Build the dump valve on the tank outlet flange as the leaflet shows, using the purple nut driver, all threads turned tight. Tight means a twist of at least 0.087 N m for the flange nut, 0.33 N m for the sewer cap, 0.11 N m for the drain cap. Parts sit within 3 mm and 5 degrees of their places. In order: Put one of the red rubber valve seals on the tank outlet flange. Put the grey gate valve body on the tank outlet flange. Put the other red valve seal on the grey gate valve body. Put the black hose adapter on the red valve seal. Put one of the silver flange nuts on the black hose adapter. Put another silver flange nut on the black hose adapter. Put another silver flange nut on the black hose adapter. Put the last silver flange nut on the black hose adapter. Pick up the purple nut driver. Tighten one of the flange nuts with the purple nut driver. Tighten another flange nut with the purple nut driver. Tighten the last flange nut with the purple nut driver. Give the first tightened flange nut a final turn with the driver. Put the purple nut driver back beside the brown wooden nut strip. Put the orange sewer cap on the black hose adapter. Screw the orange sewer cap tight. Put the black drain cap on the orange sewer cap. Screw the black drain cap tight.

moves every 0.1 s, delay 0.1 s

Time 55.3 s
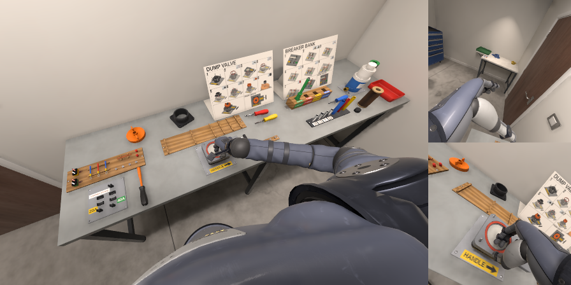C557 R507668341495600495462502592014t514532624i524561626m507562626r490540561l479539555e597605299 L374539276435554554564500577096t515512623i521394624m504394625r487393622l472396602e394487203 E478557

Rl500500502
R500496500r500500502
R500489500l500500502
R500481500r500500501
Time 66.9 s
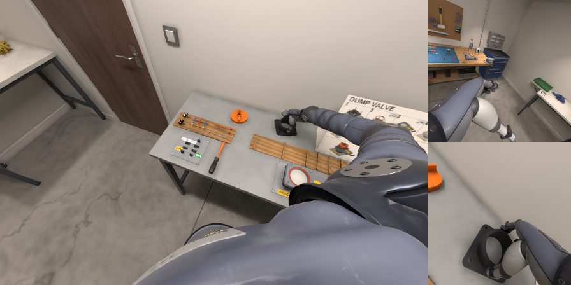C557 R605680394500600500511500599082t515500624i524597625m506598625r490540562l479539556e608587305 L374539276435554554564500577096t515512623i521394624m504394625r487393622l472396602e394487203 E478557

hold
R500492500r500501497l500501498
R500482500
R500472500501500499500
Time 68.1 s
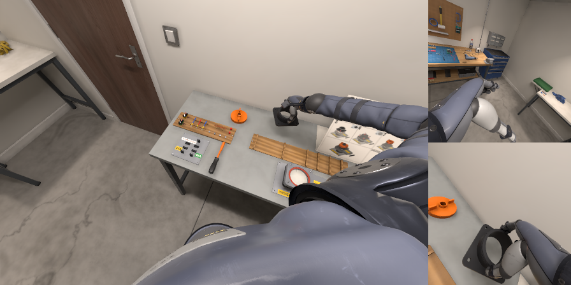C557 R591651388504599511502489599082t516500624i524597625m506597625r490542556l478542551e622567296 L374539276435554554564500577096t515512623i521394624m504394625r487393622l472396602e394487203 E478557

R451499477503493500500t501534497r500501500e498505501
R450500477502493501500e496509503
R450500478501492501500e494513504
R451501477499492501500
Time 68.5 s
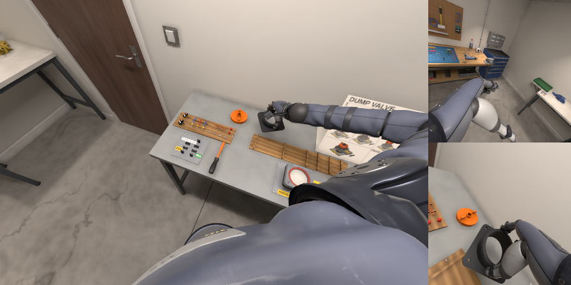C557 R569650379503599516492484598082t515500624i524597625m506597625r490543556l478542550e621569296 L374539276435554554564500577096t515512623i521394624m504394625r487393622l472396602e394487203 E478557

R451499477499492501500
R450499478498492501500
R450499478497493501500
R451500478496493501500
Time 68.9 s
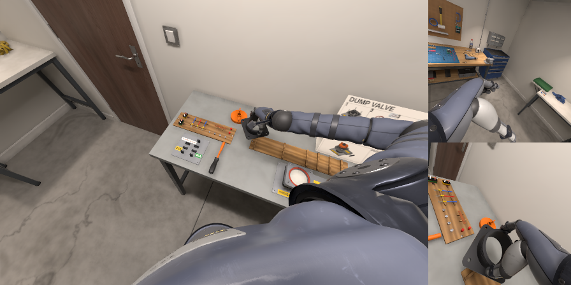C557 R548650369500599515481485597082t515500624i524597625m506597625r490543556l478542550e617577298 L374539276435554554564500577096t515512623i521394624m504394625r487393622l472396602e394487203 E478557

R451500478496493500500
R450500478495493500500
R450499478494494500500e472525515
R451499478494495499500e468524516
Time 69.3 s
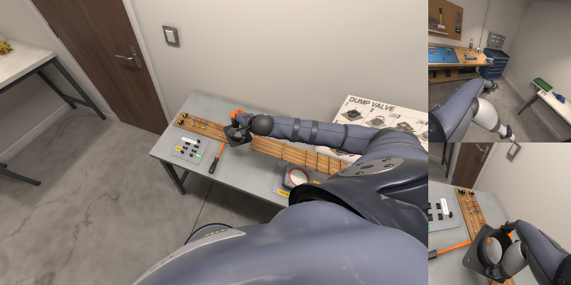C557 R529650361498600510472490596082t515500624i524597625m506597625r490543556l478542550e609589302 L374539276435554554564500577096t515512623i521394624m504394625r487393622l472396602e394487203 E478557

R452499479495495499500e465523515
R461499483496496499500
R473499488497498499500
R486499494498499499500
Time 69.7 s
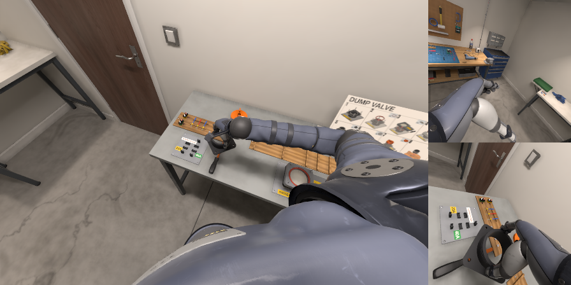C557 R509650352499600502465498594082t515500624i524597625m506597625r490543556l478542550e595598308 L374539276435554554564500577096t515512623i521394624m504394625r487393622l472396602e394487202 E478557

R495500497
hold
hold
hold
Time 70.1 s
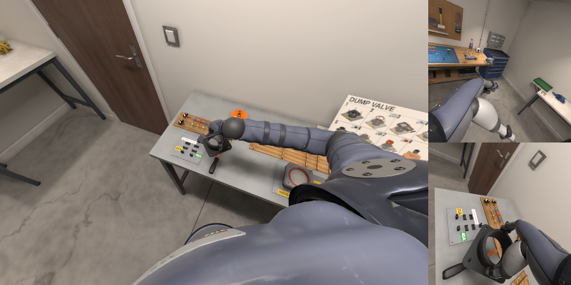C557 R503650349500600499464501593082t515500624i524597625m506597625r490543556l478542550e592600309 L374539276435554554564500577096t515512623i521394624m504394625r487393622l472396602e394487203 E478557

R500499500
hold
B500500496
B500500486
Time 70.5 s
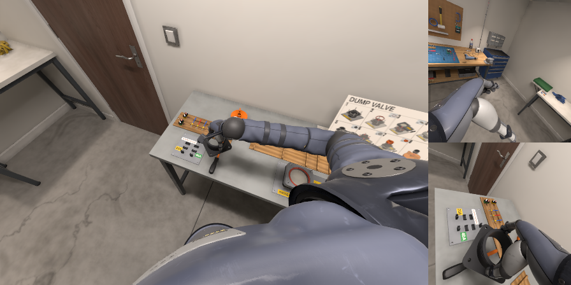C557 R503650349500600499464501593082t515500624i524597625m506597625r490543556l478542550e592600309 L374539276435554554564500577096t515512623i521394624m504394625r487393622l472396602e394487203 E478557

B500500473
B500500461
R502500501i497480501m501484499 L502499502 B500500451
B500500442
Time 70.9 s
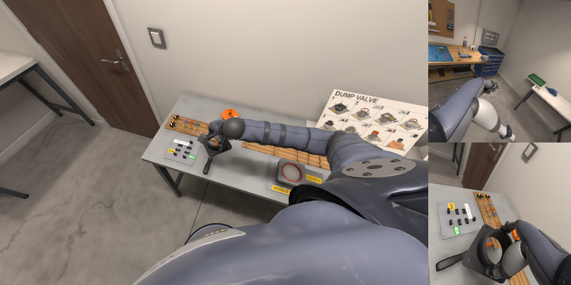C557 R503650349500600499464501593082t515500624i524597625m506598625r490543556l478542550e591600311 L374539276435554554564500577096t515512623i521394624m504394625r487393622l472396602e395487201 E478557

R502500500500501500500 L501500501 B500500435
B500500429
B500500424
B500500421
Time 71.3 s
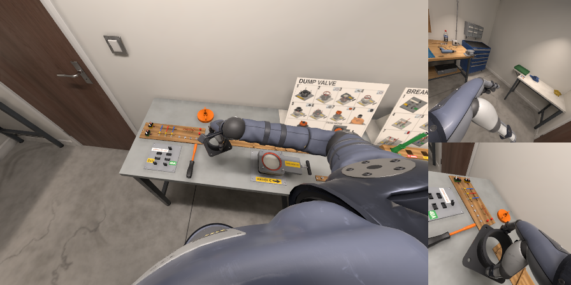C557 R504650349500600499464501593082t515500624i524597625m507598625r490543556l478542550e590600311 L374539276435554554564500577096t515512623i521394624m504394625r487393622l472396602e395487200 E478557

L501499500 B500500420
B500500422
B500500425
L500500499 B500500430
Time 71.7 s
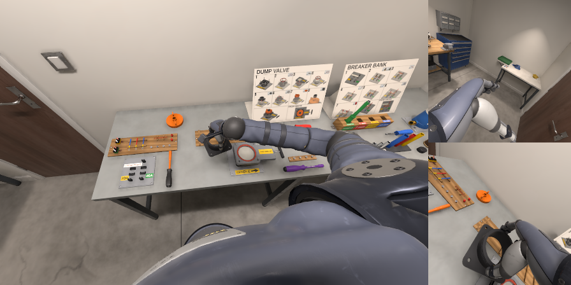C557 R504650349500600499464501593082t515500624i524597625m507598625r490543556l478542550e590600311 L374539276435554554564500577096t515512623i521394624m504394625r487393622l472396602e395487200 E478557

B500500436
B500500445
B500500454
L499500498 B500500465
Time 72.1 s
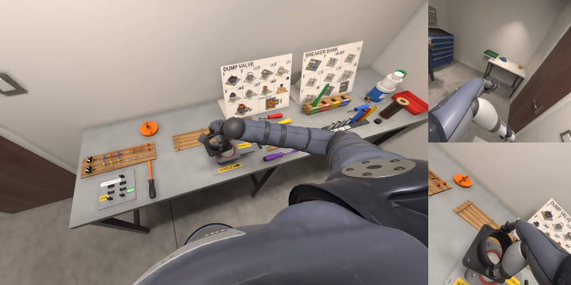C557 R504650349500600499464501593082t515500624i524597625m507598625r490543556l478542550e590600310 L374539276435554554564500577096t515512623i521394624m504394625r487393622l472396602e394487201 E478557

R499499500 B500500476
B500500489
R498499499 L499500498
R498499499
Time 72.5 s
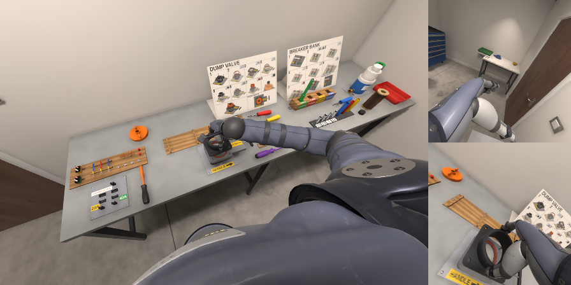C557 R504650350500600499464501593082t515500624i524597625m507598625r490543556l478542550e592600309 L374539276435554554564500577096t515512623i521394624m504394625r487393622l472396602e394487203 E478557

hold
R500499500500499500500
hold
hold
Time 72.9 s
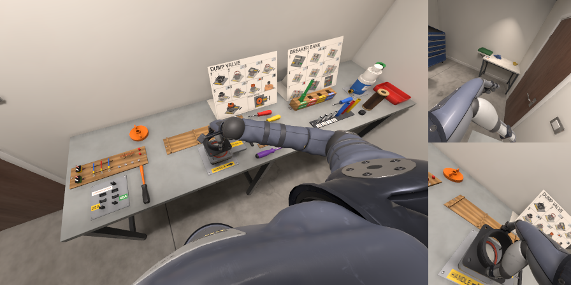C557 R503650350500600499464501593082t515500624i524597625m507598625r490543556l478542550e592600309 L374539276435554554564500577096t515512623i521394624m504394625r487393622l472396602e394487203 E478557

hold
hold
hold
hold
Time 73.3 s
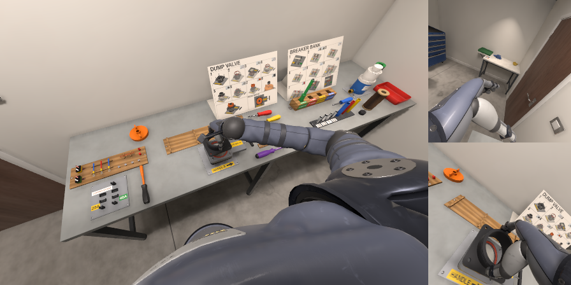C557 R503650350500600499464501593082t515500624i524597625m507598625r490543556l478542550e592600309 L374539276435554554564500577096t515512623i521394624m504394625r487393622l472396602e394487203 E478557

hold
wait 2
R502504500500501500500
R505509500500502500500
R506511499500503500500
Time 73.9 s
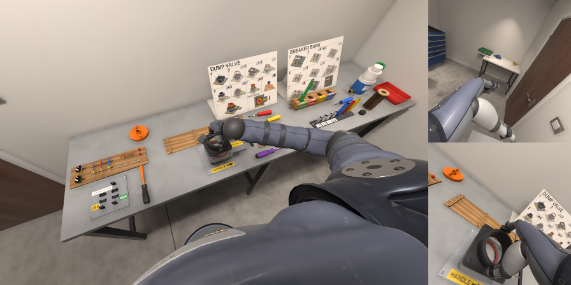C557 R504651350500600499464501593082t515500624i524597625m507598625r490543556l478542550e592600309 L374539276435554554564500577096t515512623i521394624m504394625r487393622l472396602e394487203 E478557

R506510500t501533498i498479502
R503506500499501500500
hold
hold
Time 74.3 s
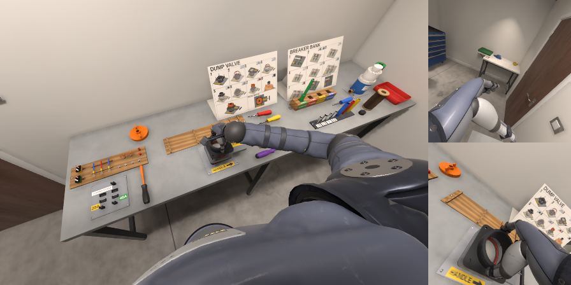C557 R506655349500600499467502594082t515500624i524597625m507597625r490543556l478542550e593601307 L374539276435554554564500577096t515512623i521394624m504394625r487393622l472396602e394487203 E478557

hold
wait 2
R501501500
R500503500501501501500
R500505500501501502500
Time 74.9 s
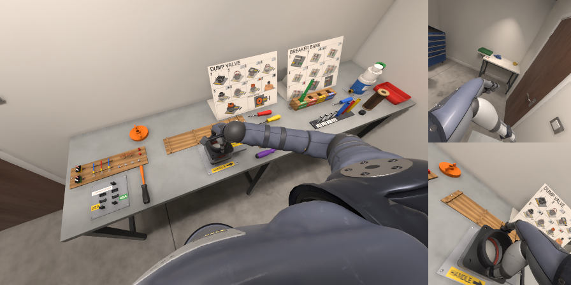C557 R506655350500600498467502594082t514500624i524597625m507597625r490543556l478542550e593601307 L374539276435554554564500577096t515512623i521394624m504394625r487393622l472396602e394487203 E478557

R500505500
R501505500500500501500
R500505499
R500505500
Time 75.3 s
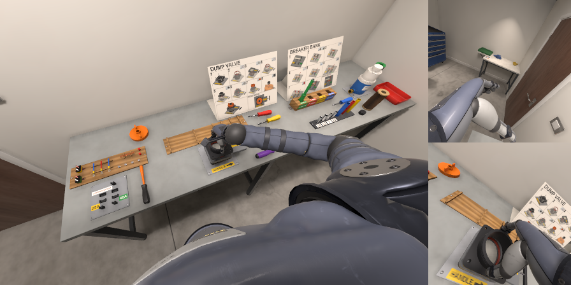C557 R506657350498600499468500595082t514500624i524597625m507597625r490543556l478542550e593602306 L374539276435554554564500577096t515512623i521394624m504394625r487393622l472396602e394487203 E478557

R500505500
R500504500
R500504499
R500505499
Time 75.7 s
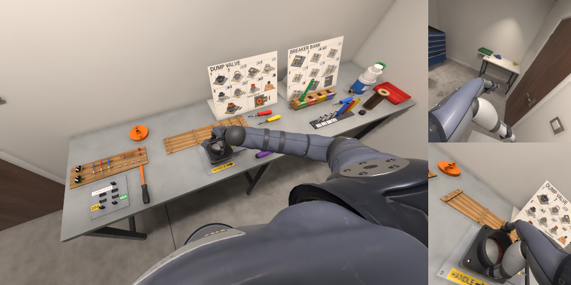C557 R506660350498600499468500595082t514500624i524597625m507597625r490543556l478542550e593603305 L374539276435554554564500577096t515512623i521394624m504394625r487393622l472396602e394487202 E478557

R500505500
R500505500t503534498m500484499
R500504500
R500504499
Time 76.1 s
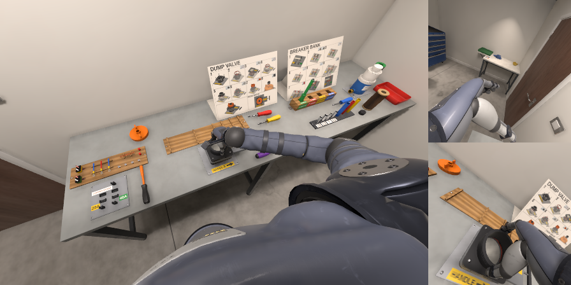C557 R506662350498600499468500595082t515500624i524597625m506597625r490543556l478542550e593603305 L374539276435554554564500577096t515512623i521394624m504394625r487393622l472396602e394487203 E478557

R500504500
R500504500
R500502500
hold
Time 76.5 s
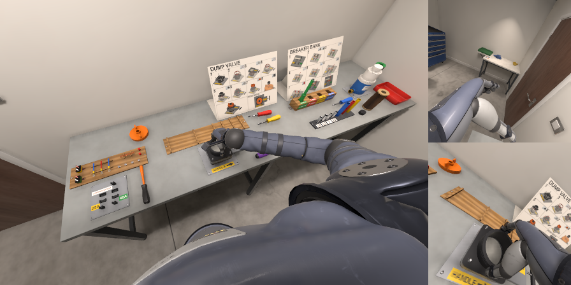C557 R506664349498600499468500595082t515500624i524597625m506597625r490543556l478542550e592604304 L374539276435554554564500577096t515512623i521394624m504394625r487393622l472396602e394487203 E478557

hold
Rt501519500i499489501m500491500
Rt500502500i500499500m500499500
Rt500499500i500501500m500501500
Rt500497500i500502500m500502500
Rt500497500i500503500m500503500
Rt500492499i500503500m500507500r500499502l500499501
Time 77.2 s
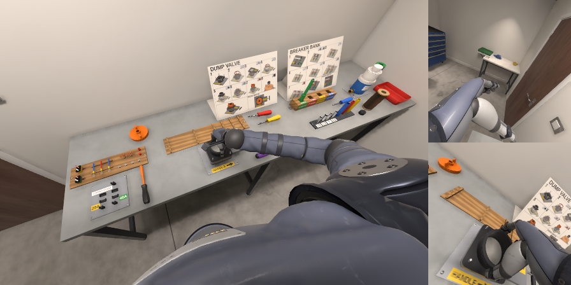C557 R506664349498600499468500595087t515497624i524599625m506599625r490543556l478542550e592604304 L374539276435554554564500577096t515512623i521394624m504394625r487393622l472396602e394487203 E478557

Rt500492499i500503500r500497503l500499503
Ri500502500m500503500r500498506l501498506
Ri500502500r500499505l501499503
Rr500499504l501498503
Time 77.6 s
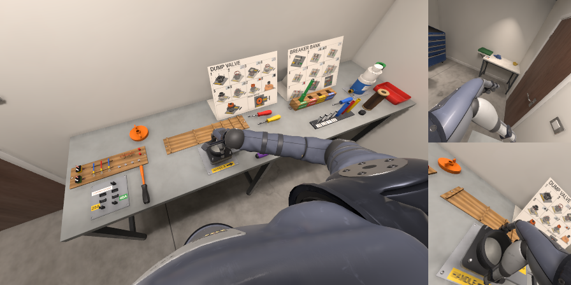C557 R506664350498600499468500595096t515488623i524604625m506605625r490540560l478540554e592604304 L374539276435554554564500577096t515512623i521394624m504394625r487393622l472396602e394487203 E478557

Rt500501500r500500502l501499503
Rr500500502
Rr500500502l500500502
Rr500500502
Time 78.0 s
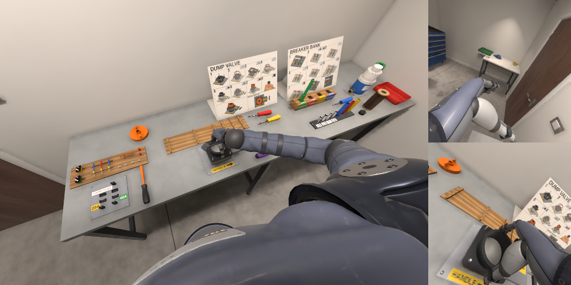C557 R506664350498600499468500595096t515489623i524604625m506605625r490540564l479539558e592604304 L374539276435554554564500577096t515512623i521394624m504394625r487393622l472396602e394487203 E478557

Rl500500501
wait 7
R500497500
R500491500
R500484500
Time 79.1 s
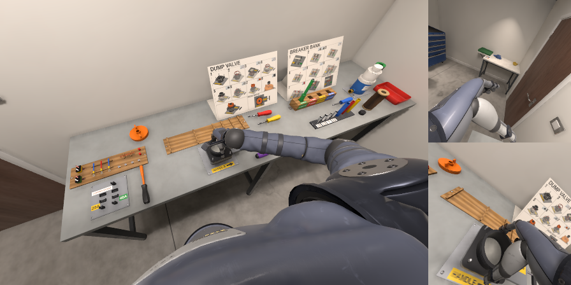C557 R506663349498600499468500595096t515489623i524604625m506605625r490540566l479539559e592604304 L374539276435554554564500577096t515512623i521394624m504394625r487393622l472396602e394487203 E478557

R500479500
R500479500
R500483500
R500489500
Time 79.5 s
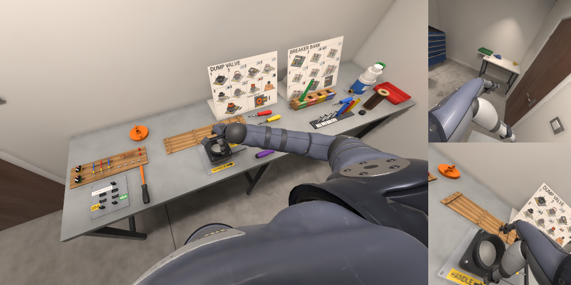C557 R506655350498600499468500595096t515489623i524604625m506605625r490540566l479539559e593602306 L374539276435554554564500577096t515512623i521394624m504394625r487393622l472396602e394487203 E478557

R500494500e501495504
hold
hold
hold
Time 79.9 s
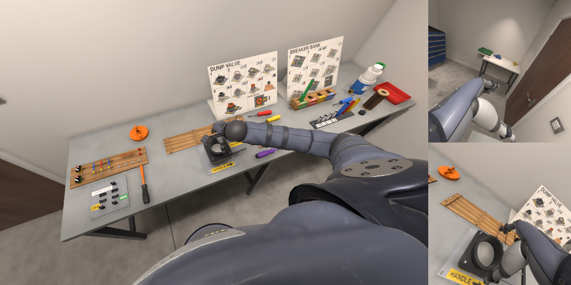C557 R506653350498600499468500595096t515489623i524604625m506605625r490540566l479539559e594600307 L374539276435554554564500577096t515512623i521394624m504394625r487393622l472396602e394487203 E478557

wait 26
Ri499501499m500496500
Ri496502499m499476497
Rt501499500i494503499m498450480
Rt500499500i493504498m500448456
Rt500499500m502469458
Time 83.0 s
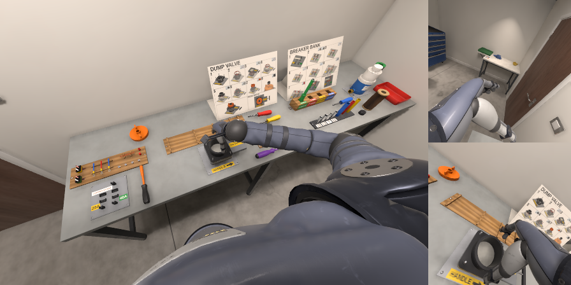C557 R506653350498600499468500595086t515489623i520603625m504575620r490540566l479539559e594600307 L374539276435554554564500577096t515512623i521394624m504394625r487393622l472396602e394487203 E478557

Rm501490476
hold
Rm500499495
hold
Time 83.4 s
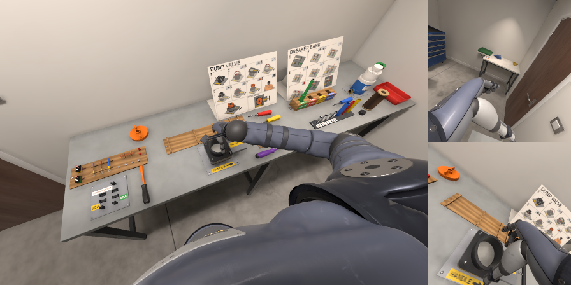C557 R506653350498600499468500595072t515487623i515606624m506544579r490540566l479539559e594600307 L374539276435554554564500577096t515512623i521394624m504394625r487393622l472396602e394487203 E478557

hold
hold
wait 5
R510500502503503501500t500502501i500494502
R521501505507506503500t500511502i500483502
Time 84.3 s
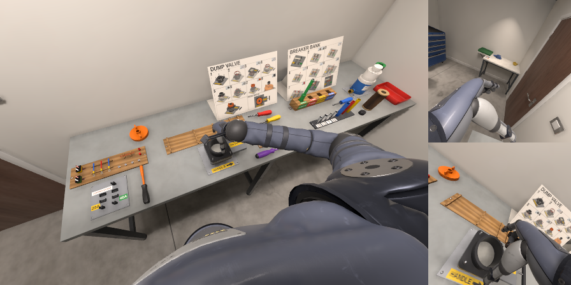C557 R506653350498600499468500595072t515488623i515606624m506543574r490540566l479539559e594600307 L374539276435554554564500577096t515512623i521394624m504394625r487393622l472396602e394487203 E478557

R535502508512511504500t500511501i500484501
R545502510515517505500t500513500i500489499
R550502512515521505500t500510500i500490500
R550503513514523505500t500512500i500487500e520494480
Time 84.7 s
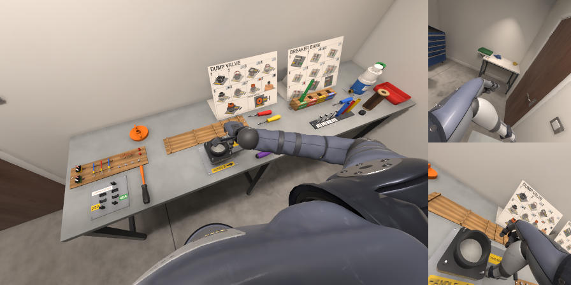C557 R517653353495599512480487597052t515499625i515589625m506543574r490540566l479539559e604598299 L374539276435554554564500577096t515512623i521394624m504394625r487393622l472396602e394487202 E478557

R549503514512525505500t500513500i500487500e514496484
R548503514510527505500t500511500i500488500e509499487
R549503514507529505500t500510500i500488500e505500490
R549503515504529505500t500509500i500495500
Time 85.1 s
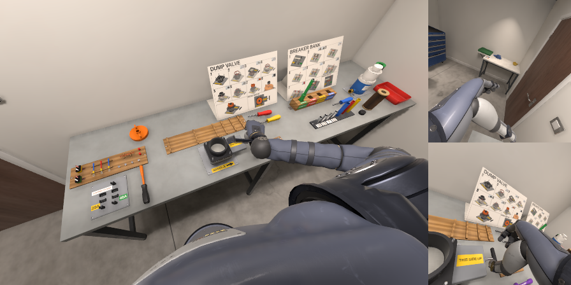C557 R540654360496594534520467592027t515515624i515573625m506543574r490540566l479539559e611595292 L374539276435554554564500577096t515512623i521394624m504394625r487393622l472396602e394487202 E478557

R550503515500529506500t500510500i500495500
R549503515497529506500t500501500i500498500
R549502516494528505500t501506498i501489497m500500499r500500499l500500499
R548504517492527505500t500503500i500498500m500501500r499500500l500500501e499496507
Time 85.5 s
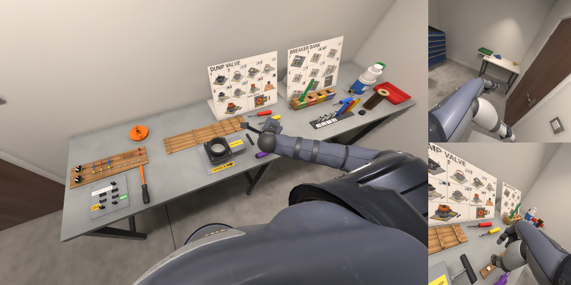C557 R562655366503593536559469574014t515525625i515565626m506543574r490540566l479539559e612595290 L374539276435554554564500577096t515512623i521394624m504394625r487393622l472396602e394487203 E478557

R545512517489525505500t500504500m500500501r500500501l500500501
R542522516487523504500t499502501m500500501r500500501
R535532513485521504500t501507498i501493498m500500499r500500499l500500499
R528536511485517504500t500501500i500501500m500500499r500500499l501500500
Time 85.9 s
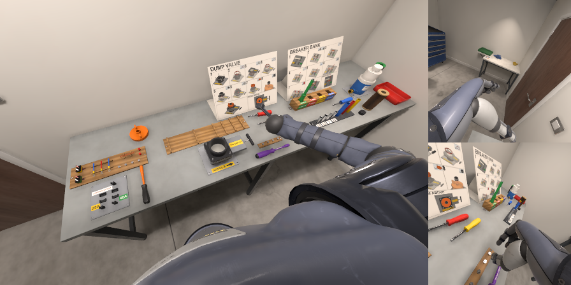C557 R580659372506597523583482553009t515529624i516563625m506544574r490540566l478539560e610595293 L374539276435554554564500577096t515512623i521394624m504394625r487393622l472396602e394487203 E478557

R515532506489511502500m500500501
R505523502494505501500i499504501m500500501
R500512500
hold
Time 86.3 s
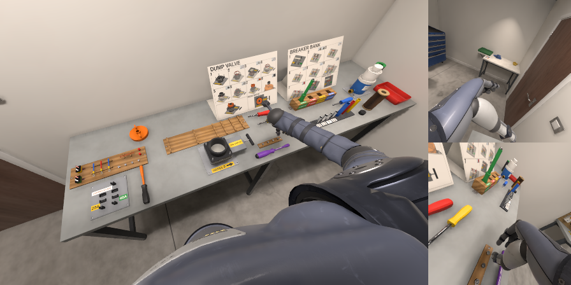C557 R589673374504600503593495536007t515531624i516563625m506544575r490540566l479539560e602602296 L374539276435554554564500577096t515512623i521394624m504394625r487393622l472396602e394487202 E478557

hold
hold
hold
R500508500
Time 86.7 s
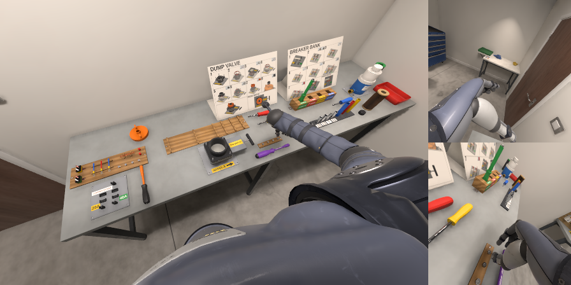C557 R589675374504600502593495536008t515530624i515563625m506544575r490540566l479539560e601602297 L374539276435554554564500577096t515512623i521394624m504394625r487393622l472396602e394487203 E478557

R500515500500500499500
R500518500
R500516500
R500514499
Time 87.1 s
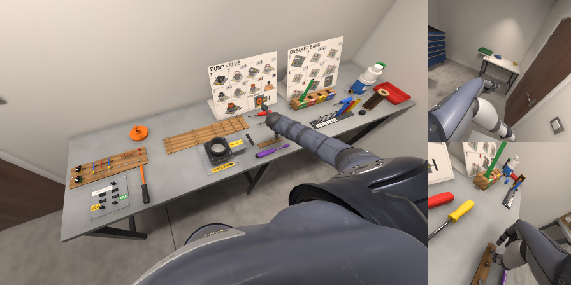C557 R590680374505600502593494536008t515530624i515563625m506544575r490540566l479539560e599605297 L374539276435554554564500577096t515512623i521394624m504394625r487393622l472396602e394487203 E478557

R500511500
R500507500
hold
hold
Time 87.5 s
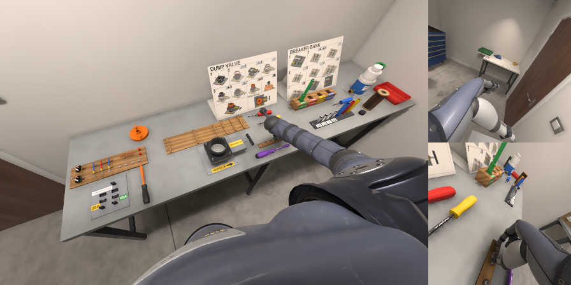C557 R590685375505600502593494536008t515530624i515563625m506544575r490540566l479539560e597607297 L374539276435554554564500577096t515512623i521394624m504394625r487393622l472396602e394487203 E478557

hold
Rt500504500i500496500
Rt500505500i500495500
Ri500495500
Rt500505500i501495500
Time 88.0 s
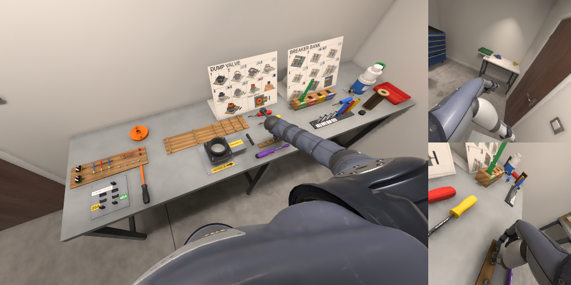C557 R589685375505600502593495536006t515531624i515561626m506544575r490540566l479539560e597607297 L374539276435554554564500577096t515512623i521394624m504394625r487393622l472396602e394487203 E478557

Rt500505500i501495500
Rt500505500i500499500
Rt500504498i500495498
Rt501510496i502489496m500500497r500500498l500501498
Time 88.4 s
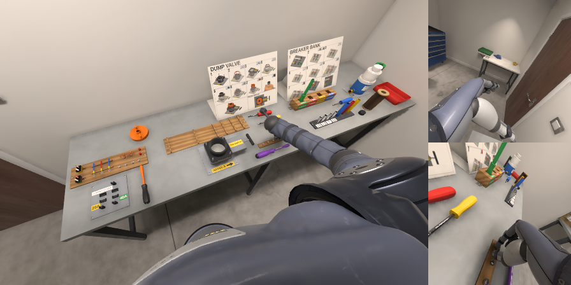C557 R590684375505600502593494536001t515535625i516557626m506544575r490540566l479539560e597606297 L374539276435554554564500577096t515512623i521394624m504394625r487393622l472396602e394487203 E478557

Rt502515495i503484494r500500497l500500497
Rt502516494i503484493m500500497r500500497
Ri502484494m500500497r500500497l501500497
Rm500500497r500500497
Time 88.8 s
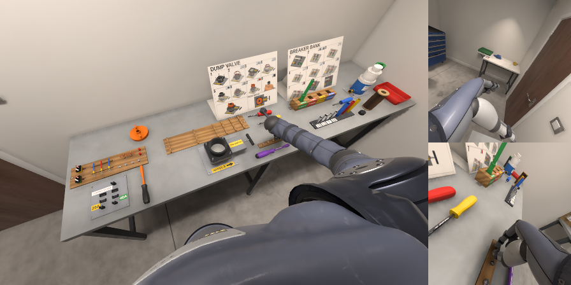C557 R590685374505600502593494536000t515536624i517555625m506544572r490540563l479539557e597607297 L374539276435554554564500577096t515512623i521394624m504394625r487393622l472396602e394487203 E478557

Ri503485494m500500497r500500497l501501498
Rm500500497r500500497l500500498
hold
R500499500m500500497r500501498l500500498
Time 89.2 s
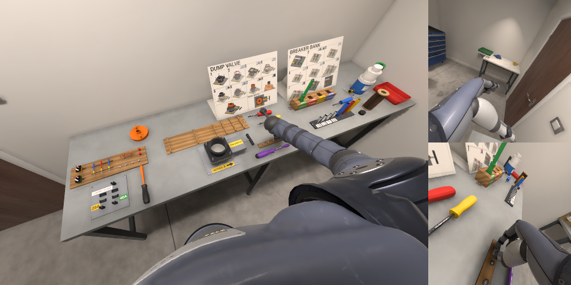C557 R590685374505600502593494536000t515536624i517555626m506544568r490540560l479540554e597607297 L374539276435554554564500577096t515512623i521394624m504394625r487393622l472396602e394487203 E478557

R500491500500499500500e507493502
R498479499501497500500m500500497r500501498l500501499
R493466497503490500500
R487458493504483499500
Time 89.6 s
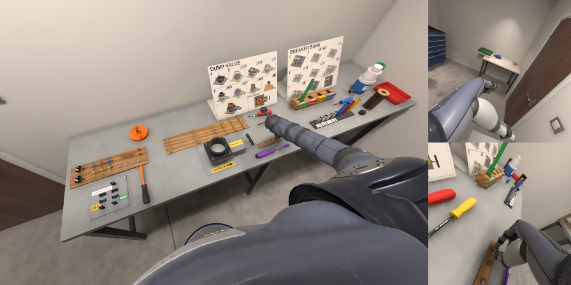C557 R589681374505600503592494538000t514536624i517555626m506544565r490541557l479540552e600604297 L374539276435554554564500577096t515512623i521394624m504394625r487393622l472396602e394487202 E478557

R481455490505477498500t504515495m500501499r499501499l500501499
R476458488505474498500
R469467486504472498500
R463478484503470498500r500502500l500501500
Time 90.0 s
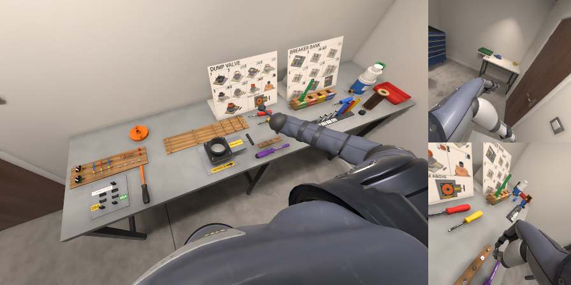C557 R582662371505599512576488564000t515536624i517555626m506545563r490542556l478541551e612593293 L374539276435554554564500577096t515512623i521394624m504394625r487393622l472396602e394487203 E478557

R461489483502469497500e511482498
R461495482502470497500e507488499
R461499483501470497500e504493499
R462501483501470497500e503495500
